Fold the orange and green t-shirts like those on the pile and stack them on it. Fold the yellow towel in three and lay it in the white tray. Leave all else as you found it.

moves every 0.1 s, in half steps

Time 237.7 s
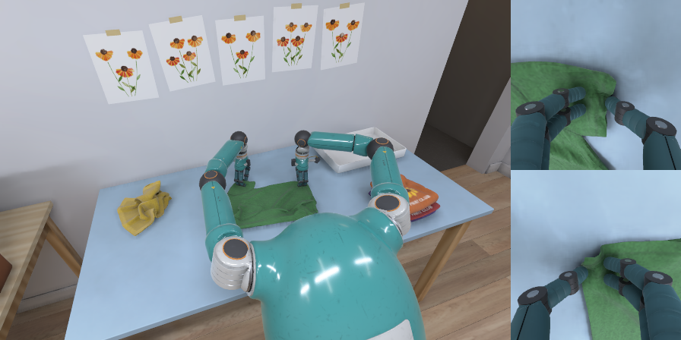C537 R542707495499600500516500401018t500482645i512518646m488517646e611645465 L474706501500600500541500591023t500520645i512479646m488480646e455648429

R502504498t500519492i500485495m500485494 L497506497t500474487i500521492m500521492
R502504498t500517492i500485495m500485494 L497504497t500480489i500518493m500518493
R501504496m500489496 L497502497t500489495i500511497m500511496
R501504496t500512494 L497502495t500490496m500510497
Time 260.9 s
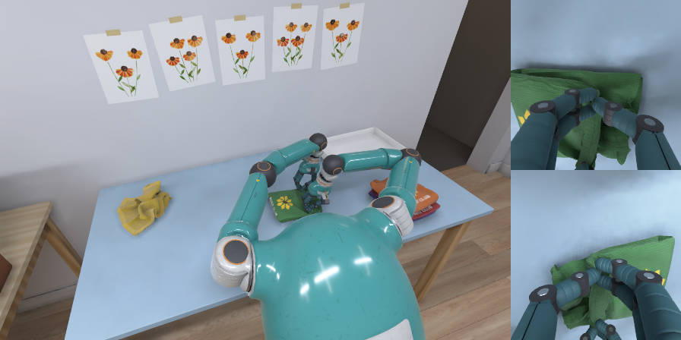C537 R547700446474596508404476485000t500497641i512507644m488507644e634652455 L542700478477597496596523516000t500504641i512493645m488493644e500641429

R526514517 L522512514
R514506509500500502500 L512506508500500502500
L505504503500500502500
hold
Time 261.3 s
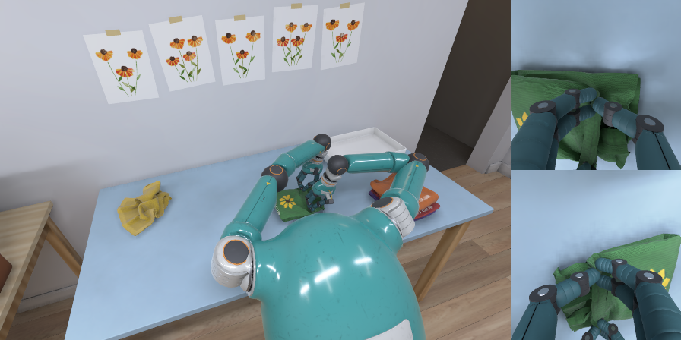C537 R550701448473596508405475485000t500497641i512507644m488507644e640655451 L545701479475597496595526516000t500504641i512493645m488493644e509643426

hold
hold
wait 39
R498500500i500479489 L498500500
R496500499 L496500501 B500498500
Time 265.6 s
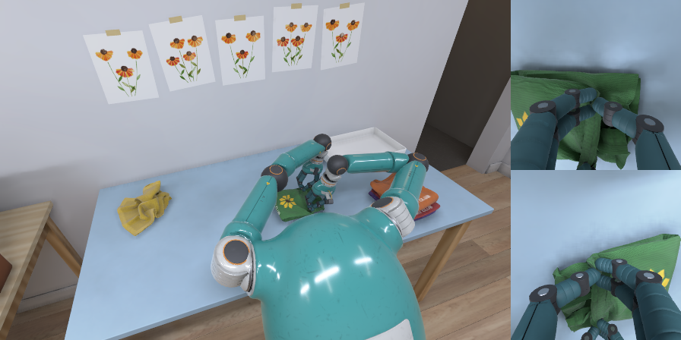C537 R550701447473596508405475485000t500497641i512507644m488506644e639655451 L545701479475597496595526516000t500504641i512493645m488493644e509643426

R492500500 L492500500 B499496500
R490500500 L489500498 B499494500
R487500497 L487500497 B499493500
R483502496 L483500498 B499491500
